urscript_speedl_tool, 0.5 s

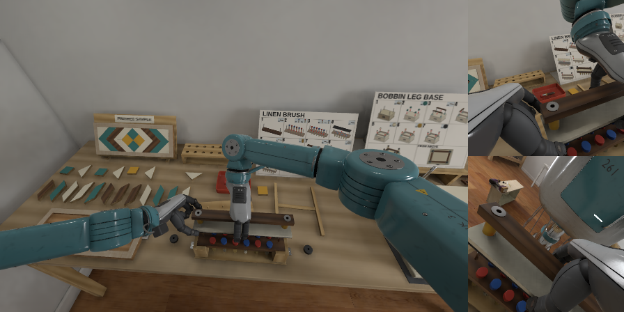R 22 495 255, 0 100 0, -7 0 -100, 50, tips 16 14 124, 21 79 126, 5 80 125. L -104 490 265, 58 82 -3, -6 0 -100, 33, tips 15 -13 124, 15 -78 125, 6 -43 65. Base. Camera 1424, 0 67 74, 100 0 0

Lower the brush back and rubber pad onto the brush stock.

speedl(in_tool([0.000, 0.000, 0.022, 0.00, 0.00, 0.00]), a=5) # right
rq_move(160) # right
set_thumb([0.000, 0.000, 0.000]) # right
set_index([0.000, 0.000, 0.000]) # right
set_middle([0.000, 0.000, 0.000]) # right
speedl(in_tool([-0.013, 0.001, 0.019, 0.00, 0.00, 0.00]), a=5) # left
rq_move(206) # left
set_thumb([0.000, 0.000, 0.000]) # left
set_index([0.000, 0.000, 0.000]) # left
set_middle([0.000, -0.004, -0.001]) # left
set_base([0.000, 0.000, 0.000])
